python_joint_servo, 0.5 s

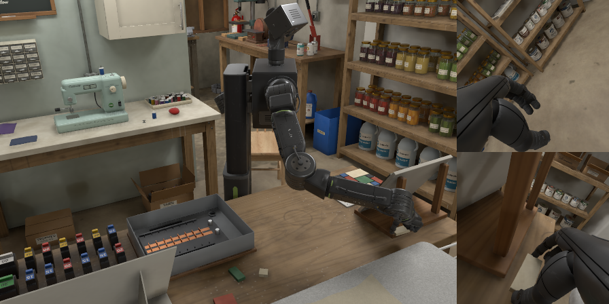R joints 11 58 -8 69 100 -68 -46, 460 -453 61, -13 30 -94, 88 47 2, 35, tips 13 7 105, 13 71 105, 5 38 53, -8 34 48, -18 35 43. L joints -59 5 75 130 78 -69 -33, 100 490 127, -1 0 -100, -97 -23 1, 32, tips 13 -17 104, 20 -61 105, 5 -62 105, -9 -34 55, -18 -33 50. Torso joints 786. Base. Camera 56 -1605 837, -12 91 -41, 99 11 -3
right.servo_j([0.194, 1.018, -0.142, 1.207, 1.749, -1.189, -0.800])
right.gripper.move(0.035)
right.move_thumb(0.013, 0.007, 0.105)
right.move_index(0.013, 0.071, 0.105)
right.move_middle(0.005, 0.038, 0.053)
right.move_ring(-0.008, 0.034, 0.048)
right.move_little(-0.018, 0.035, 0.043)
left.servo_j([-1.036, 0.080, 1.303, 2.273, 1.362, -1.206, -0.572])
left.gripper.move(0.032)
left.move_thumb(0.013, -0.017, 0.104)
left.move_index(0.020, -0.061, 0.105)
left.move_middle(0.005, -0.062, 0.105)
left.move_ring(-0.009, -0.034, 0.055)
left.move_little(-0.018, -0.033, 0.050)
torso.move(0.786)
base.move(0.000, 0.000, 0.000)

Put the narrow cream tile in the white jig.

right.servo_j([-0.671, 1.070, 0.457, 1.690, 1.924, -1.121, -0.885])
right.gripper.move(0.020)
right.move_thumb(0.014, 0.021, 0.104)
right.move_index(0.014, 0.058, 0.105)
right.move_ring(-0.009, 0.035, 0.047)
right.move_little(-0.018, 0.036, 0.042)
left.servo_j([-1.037, 0.081, 1.305, 2.274, 1.362, -1.207, -0.570])
left.gripper.move(0.031)
base.move(0.000, 0.000, 0.001)
